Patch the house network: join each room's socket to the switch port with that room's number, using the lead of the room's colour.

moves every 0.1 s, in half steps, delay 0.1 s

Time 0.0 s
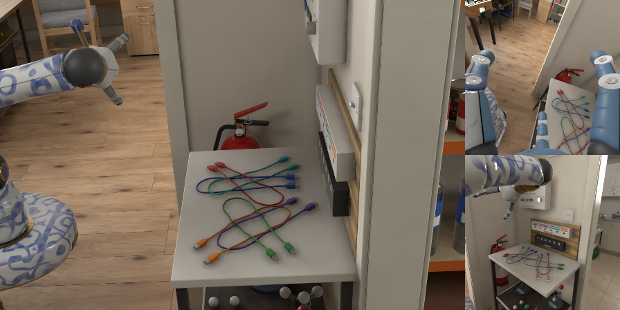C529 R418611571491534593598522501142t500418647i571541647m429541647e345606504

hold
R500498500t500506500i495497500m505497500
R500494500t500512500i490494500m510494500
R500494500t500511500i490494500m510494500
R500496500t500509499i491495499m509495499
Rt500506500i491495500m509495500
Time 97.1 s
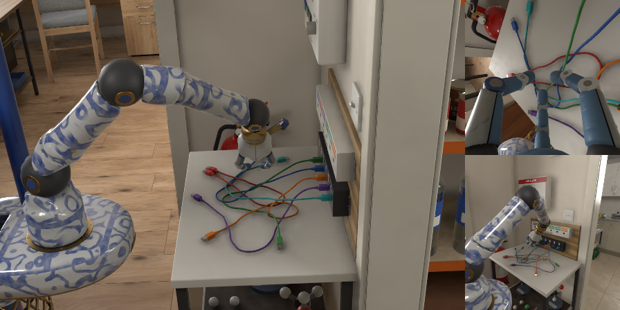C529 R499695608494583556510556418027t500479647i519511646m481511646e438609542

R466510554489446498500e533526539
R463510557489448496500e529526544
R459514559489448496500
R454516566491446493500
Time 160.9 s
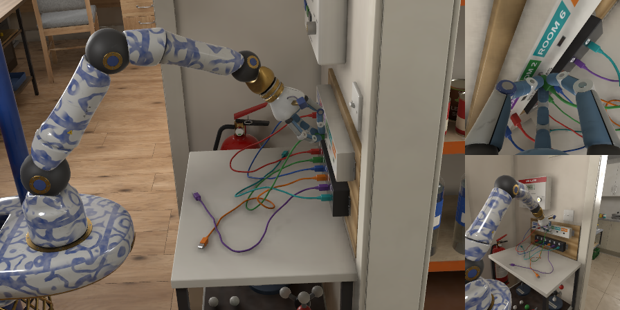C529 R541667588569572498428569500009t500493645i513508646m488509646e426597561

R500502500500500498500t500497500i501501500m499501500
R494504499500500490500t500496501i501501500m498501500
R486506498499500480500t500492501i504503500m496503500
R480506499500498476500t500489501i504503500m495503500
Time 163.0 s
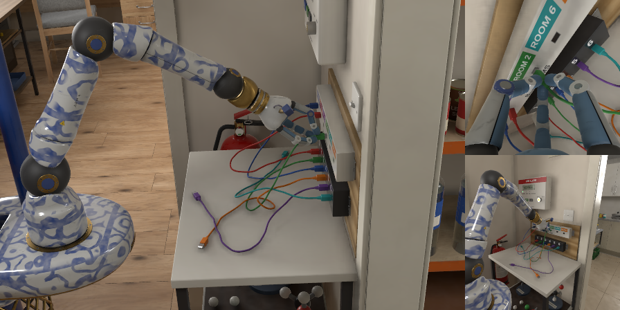C529 R538668588581559499441581499006t500491645i510507647m490506647e417593571

R524498498
R524498498
R518498499t500502499i493493496m507494496
hold
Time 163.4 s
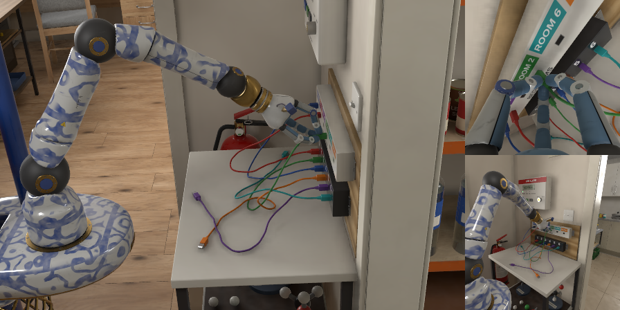C529 R539667588581559499441581499006t500492645i510509647m491508647e419594570

Ri492492496m507493496
hold
hold
R508500499
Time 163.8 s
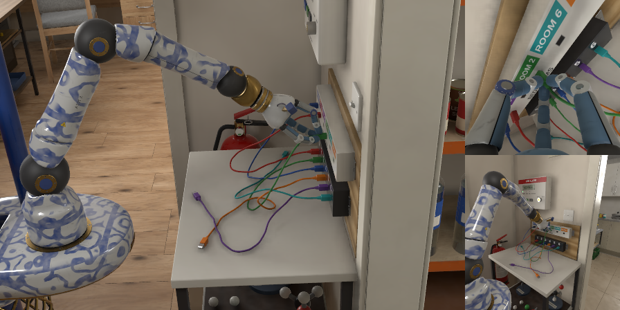C529 R540667588581559499441581499007t500493645i510509647m490509647e419594570

R500502500i494494497m506494497
Ri498498499m502499499
Rt500500499i500502500m500502500
Rt500499500i501502500m499502500
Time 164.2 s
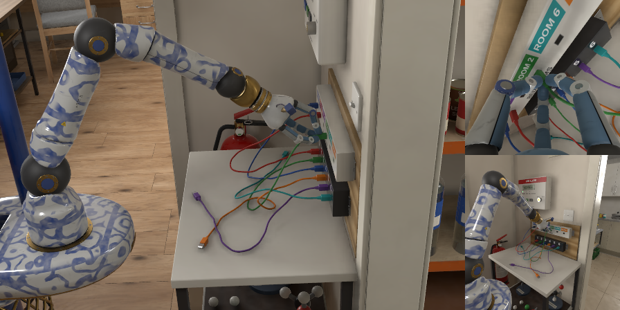C529 R539667588581559499441581499007t500492645i510508647m490508647e418594570

R502500500t500498500i502502500m498502500
R502500500t500497500i502502500m498502500
Rt500493501i505503500m495503500
Rt500490501i508503500m493502500
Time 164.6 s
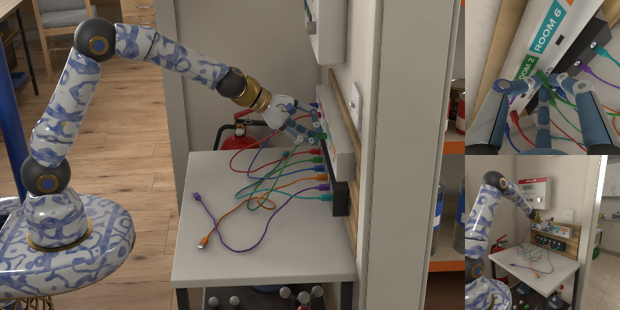C529 R539667588581559499441581499012t500489645i512511647m488510647e418594570

Ri507501500
Rt500495501i503499500m497500500
R498496500t500497501
R484480501500496502500
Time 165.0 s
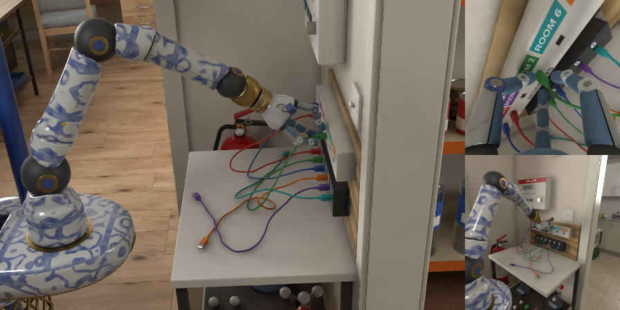C529 R539667588581558499441581499026t500480646i519512647m482511647e418594570

R465466499500492502500
R453472499500482502500
R448484502501474504500
R445490501501472504500
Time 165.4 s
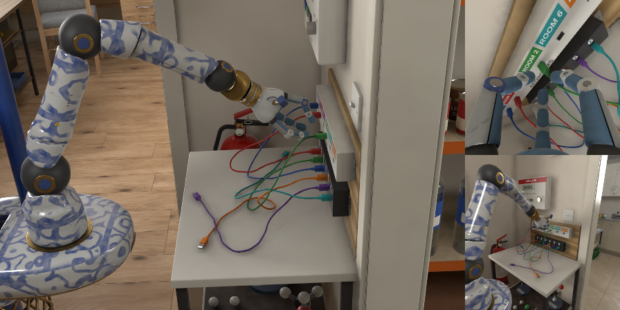C529 R531662588580560507441580493027t500479646i519511647m482511647e412590565

R449500500501470504500
R456514503499468506500
R462522502499468506500
R462526502501466504500
